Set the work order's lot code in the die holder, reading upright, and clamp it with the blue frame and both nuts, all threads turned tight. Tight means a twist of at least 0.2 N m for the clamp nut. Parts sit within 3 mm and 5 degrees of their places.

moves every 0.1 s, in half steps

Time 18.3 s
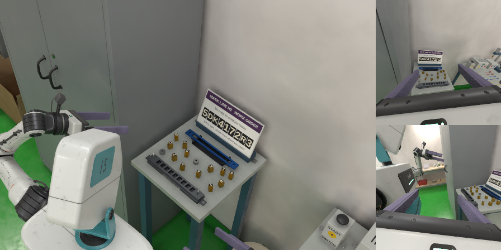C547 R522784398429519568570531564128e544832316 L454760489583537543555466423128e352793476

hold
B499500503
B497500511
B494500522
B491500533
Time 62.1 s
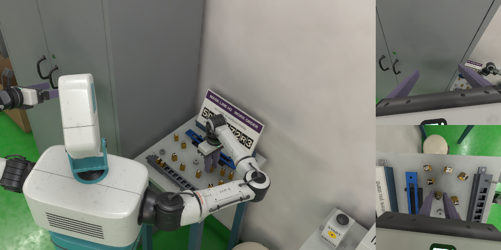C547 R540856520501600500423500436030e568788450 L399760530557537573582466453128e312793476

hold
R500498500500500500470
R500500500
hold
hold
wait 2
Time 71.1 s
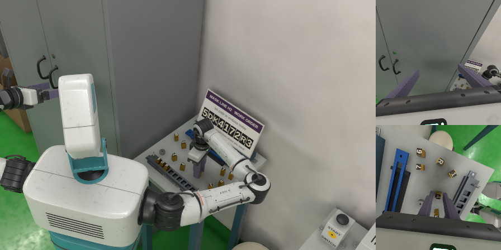C547 R527855512500600500448500414030e568789449 L399760530557537573582466453128e312793476

R500510500
hold
hold
R500500500500500500470
hold
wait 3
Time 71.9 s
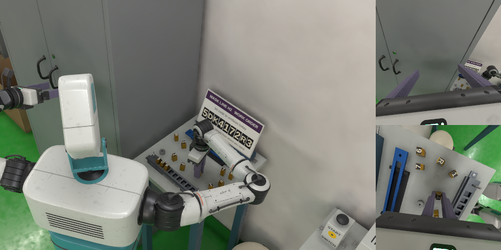C547 R527856512500600500449500414019e568790449 L399760530557537573582466453128e312793476

hold
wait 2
R500484500
R500466500
R500444500
R500430500
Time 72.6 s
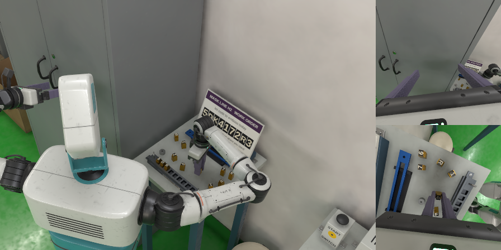C547 R527851512500600500449500414019e568788449 L399760530557537573582466453128e312793476

R496444500500490500500e499476508
R491470501498476499500e500482506
R485490499498454499500
R477496500499434502500
R470500499499418502500
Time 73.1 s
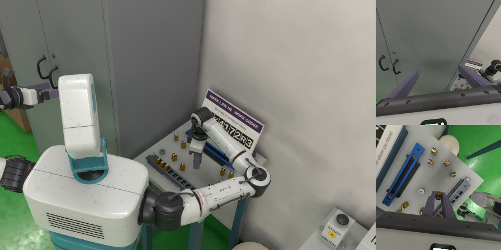C547 R524841512500600499480499402019e567784452 L399760530557537573582466453128e312793476

R468500499500408500500
R468500499500406500500
R468500499502406501500
R467500498502404501500
R467500498500404500500
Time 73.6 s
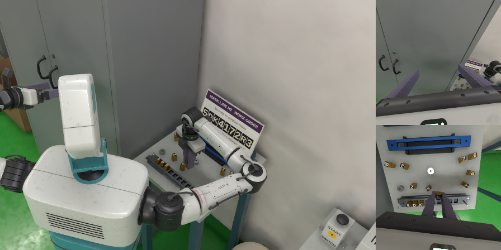C547 R515841512500600500565500424019e565785456 L399760530557537573582466453128e312793476

R468500499500404500500
R468500499499406502500e490496515
R468498499499406502500e486490520
R468498499500404500500
R466500500500404500500
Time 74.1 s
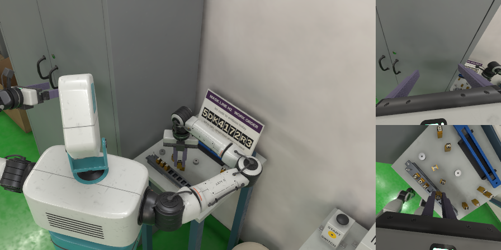C547 R506841512500600500600500505019e561784462 L399760530557537573582466453128e312793476

R468500500500408500500
R472500500499416502500
R477502498499430502500
R484508498500454500500
R492518499500474500500
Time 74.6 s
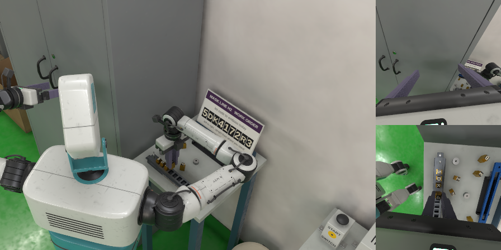C547 R499842512500600500573500568019e558784466 L399760530557537573582466453128e312793476

R496526500
R500528500
R500522500500500500500
R500512500
hold
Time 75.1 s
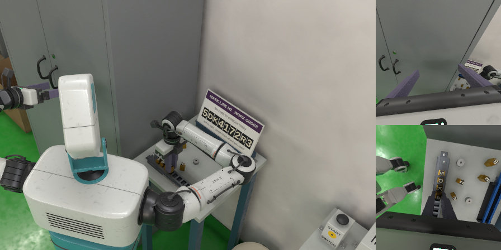C547 R499848512500600499570501572019e557787466 L399760530557537573582466453128e312793476

hold
hold
R500504500
R500510500
R500514500
R500516500500498500500
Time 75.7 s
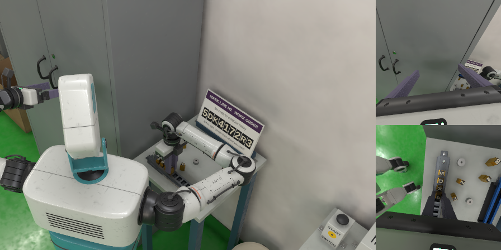C547 R499850512500600499570500572019e557788466 L399760530557537573582466453128e312793476

R500516500
R500512500
R500506500
hold
hold
R500500500500500500511
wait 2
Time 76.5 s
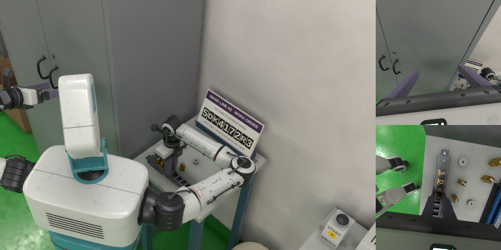C547 R499853512500600499569500572019e557789465 L399760530557537573582466453128e312793476

hold
hold
hold
R500492500
R500474500
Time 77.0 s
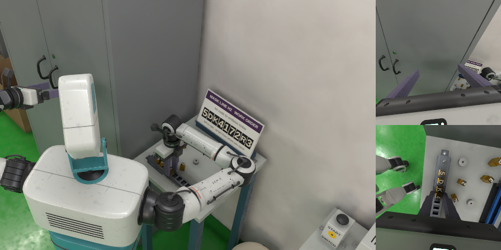C547 R499852512500600499569500572030e557789465 L399760530557537573582466453128e312793476

R503466499500504500500
R507470498500510500500
R519480495500528500500
R535490488500554500500
R550498481500576500500
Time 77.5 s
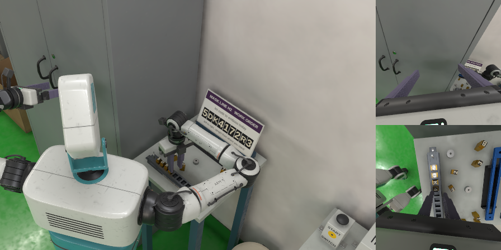C547 R503845510500600500584500554030e560786462 L399760530557537573582466453128e312793476

R560500478500590500500
R562500477500598500500e536492445
R565500476498600499500
R564500478499600497500
R564502478499600497500
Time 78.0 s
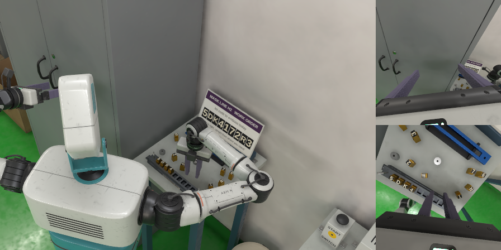C547 R522845503500600500590500457030e569785447 L399760530557537573582466453128e312793476

R564500478500600500500
R565500476500600500500
R560500478500592500500
R550500483501578498500
R535504488499556497500
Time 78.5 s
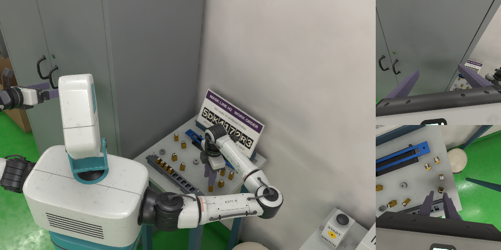C547 R538846497500600500528500404030e574784432 L399760530557537573582466453128e312793476

R518508492498530499500
R507510498
R502510501500502500500
R500506500
hold
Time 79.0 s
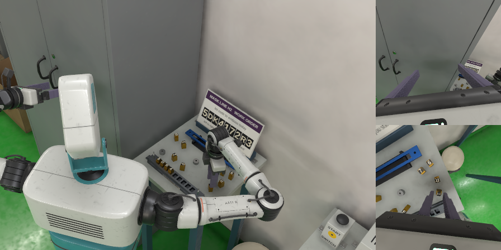C547 R539848496500600500520500402030e575784430 L399760530557537573582466453128e312793476

hold
R500508500
R500516500500502500500
R501528498500504500500
R499536497500504500500
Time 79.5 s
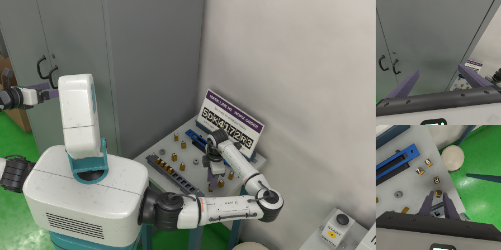C547 R539852496500600500518500402030e575785430 L399760530557537573582466453128e312793476

R501530498500504500500
R500520500
R500510500500502500500e499496502
hold
hold
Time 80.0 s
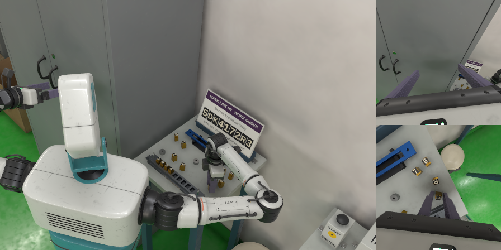C547 R539856496500600499516499401030e574786430 L399760530557537573582466453128e313793476

R500500500500500500470
hold
hold
hold
hold
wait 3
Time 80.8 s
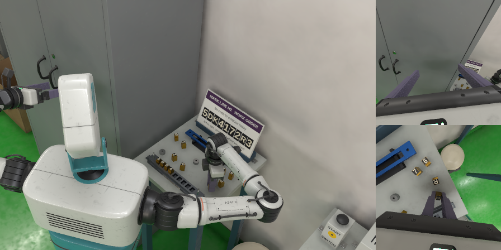C547 R539856496500600499516499401019e574786430 L399760530557537573582466453128e313793476

R500484500
R500464500
R500442500
R498430499500498500500
R493446502500488500500
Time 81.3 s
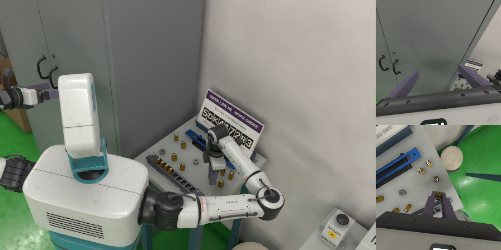C547 R539843496500600500518500402019e575783430 L399760530557537573582466453128e312793476

R485472505500474500500
R472490511500452500500
R458498514500430500500
R449500515500414500500
R445500515500406500500e488500543
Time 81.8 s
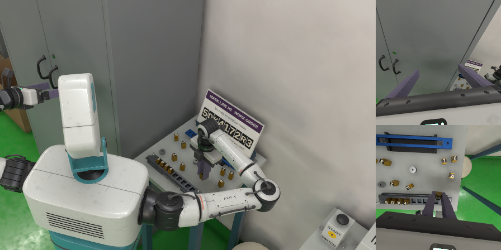C547 R529841499500600500571499430019e573784438 L399760530557537573582466453128e312793476

R444500517500404500500e485498546
R444498517499402502500e483502545
R444500517499402502500
R444500517501404503500
R444500517502404501500
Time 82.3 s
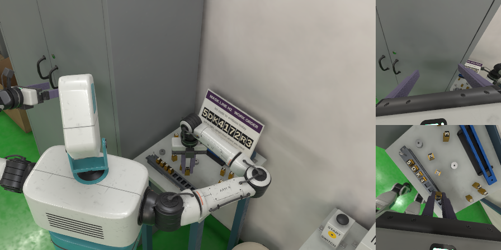C547 R513841504500600500599500515019e567784451 L399760530557537573582466453128e312792476

R447500516500406500500
R454500514500416500500
R462502511500432500500
R476508508502456501500
R488516504501478503500
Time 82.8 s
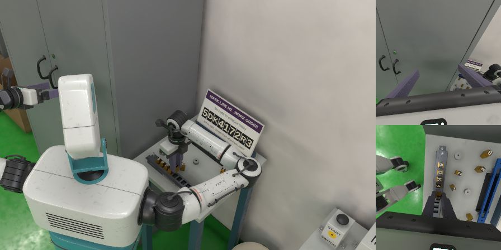C547 R503842508500600500571500570019e561785461 L399760530557537573582466453128e312792476

R496526500499492502500
R500528500
R500522500
R500512500500500500500
R500504500
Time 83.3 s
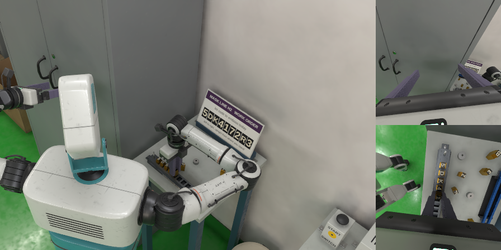C547 R503848508500600500570500572019e561788461 L399760530557537573582466453128e312792476

hold
hold
R500504500
R500510500
R502514501
R500516500
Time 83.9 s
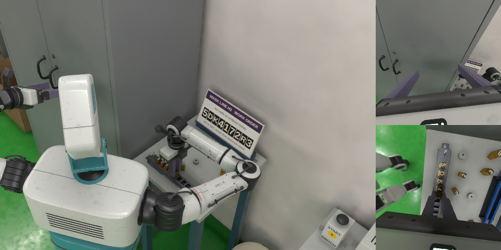C547 R503850508500600500570500572019e561789461 L399760530557537573582466453128e312792476

R500516500500498500500
R500512500
R500506500
hold
hold
R500500500500500500511
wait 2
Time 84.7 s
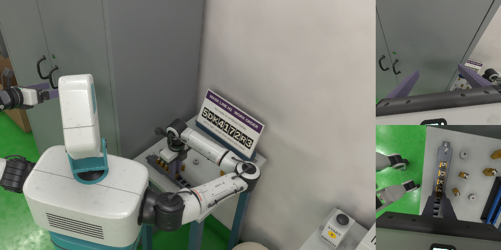C547 R503853508500600500569500572019e561790460 L399760530557537573582466453128e312792476

hold
hold
hold
R500492500
R500478500
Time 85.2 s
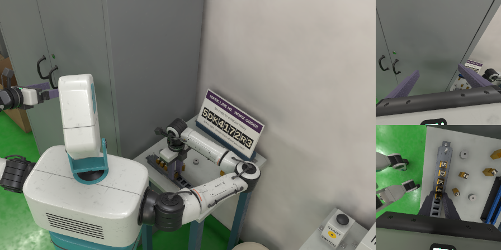C547 R503852508500600500569500572030e561790460 L399760530557537573582466453128e312792476

R504468501
R508468501e505480498
R524478505500498500500e511482489
R550490510500492500500e518488477
R575498516498488499500
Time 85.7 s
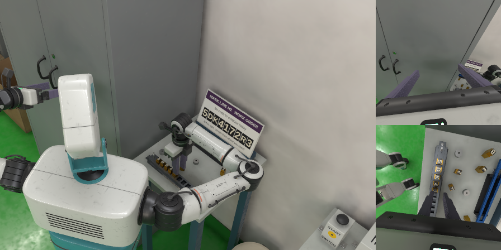C547 R509846509500600500567500574030e564786458 L399760530557537573582466453128e312793476

R595500519500486500500
R607500522500486500500
R612500521500486500500
R609500523501484498500
R604500520501484498500
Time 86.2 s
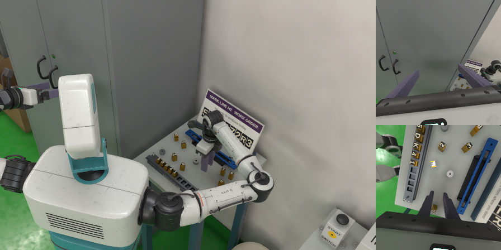C547 R538845514500600500556501583030e570784447 L399760530557537573582466453128e312793476

R585500518501488498500
R561502513501492498500
R538504508501494498500
R516508504
R504510501
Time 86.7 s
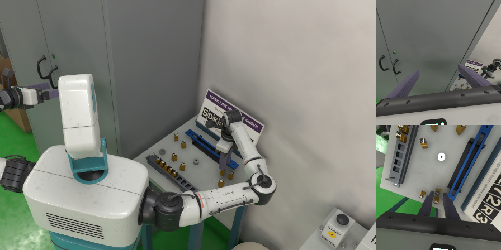C547 R553846517500600500550500587030e571784444 L399760530557537573582466453128e312793476

R500508500
R498506499
hold
hold
hold
R500506500
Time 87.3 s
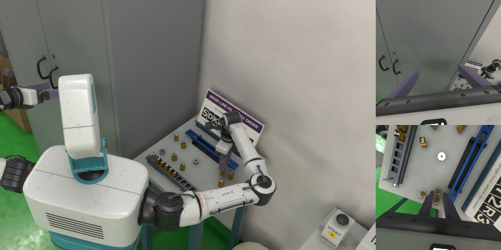C547 R553848517500600500550500587030e571784444 L399760530557537573582466453128e312793476

R501516498
R499528497
R499534497
R499530497
R499520497
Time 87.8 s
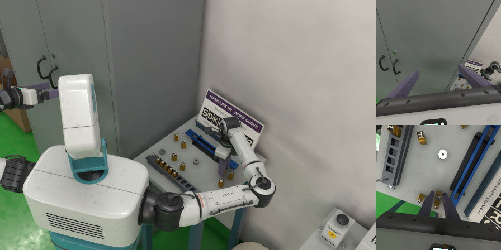C547 R553855516500600500550500587030e571787444 L399760530557537573582466453128e312792476

R498510499
hold
hold
R500500500500500500470
hold
hold
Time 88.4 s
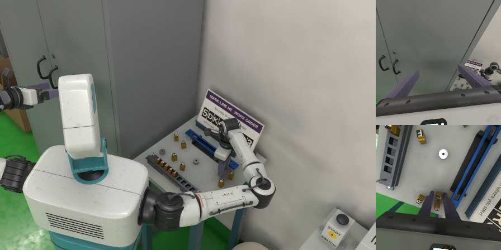C547 R552856516500600500550500587029e571787443 L399760530557537573582466453128e312792476

hold
hold
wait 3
R502484501
R502466501
R500444500
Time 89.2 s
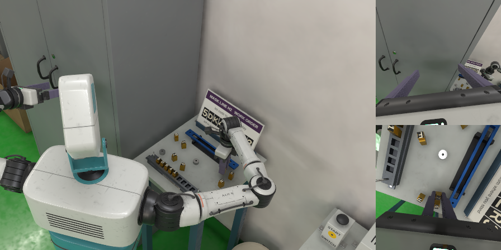C547 R553852516500600500550500587019e571786443 L399760530557537573582466453128e312793476

R496432499
R488446498
R473470492500504500500e500482504
R444488485500508500500e498492506
R419496475499512502500e498500506
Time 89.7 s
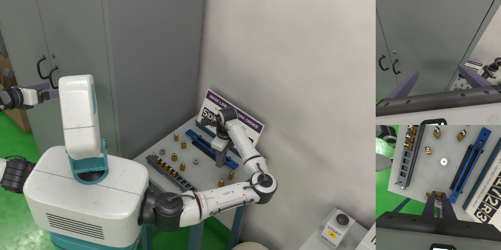C547 R546841514501600500553500585019e571782444 L399760530557537573582466453128e312792476

R400500470499516502500
R393500467500518500500
R391498467500518500500
R394500468499516502500
R414500473499514502500
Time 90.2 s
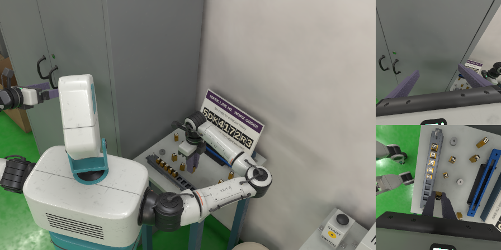C547 R517841506501600500565499576019e567783452 L399760530557537573582466453128e312792476

R435502479499512502500
R462510488
R484518496
R496524500
R500528500
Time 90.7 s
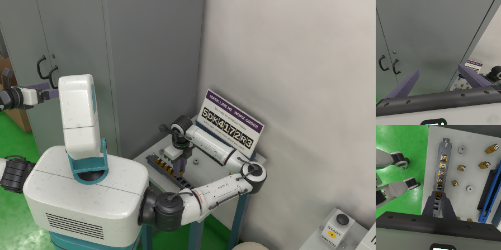C547 R507845503500600500569500572019e565785456 L399760530557537573582466453128e312792476

R500520500
R500512500
hold
hold
hold
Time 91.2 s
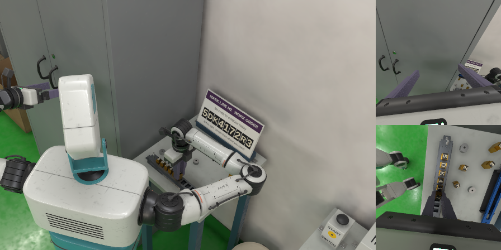C547 R507848503500600500569500572019e565787455 L399760530557537573582466453128e312792476

R502504501
R502510501
R500514500500502500500
R500516500
R500514500
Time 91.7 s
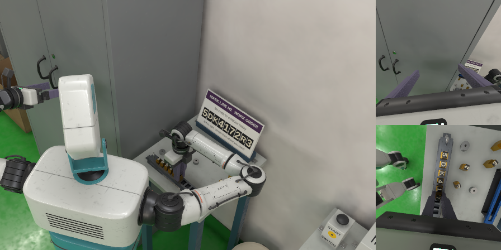C547 R507851503500600500570500572019e565788455 L399760530557537573582466453128e312792476

R500512500
hold
hold
hold
R500500500500500500511
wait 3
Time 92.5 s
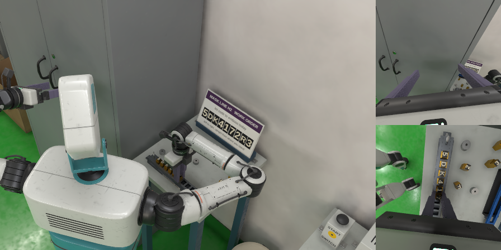C547 R507852503500600500570500572025e565789455 L399760530557537573582466453128e312792476

hold
hold
R500492500
R500476500
R499468502500496500500
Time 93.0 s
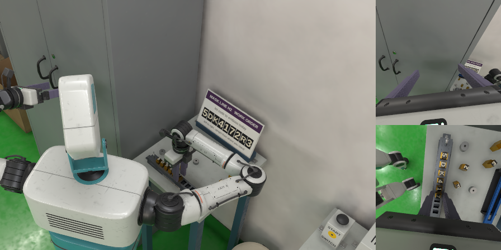C547 R507849503500600500569500572030e565788455 L399760530557537573582466453128e312792476

R499470504500492500500
R498478510498476499500
R495490518498452499500
R494498526500430500500
R494500532500416500500
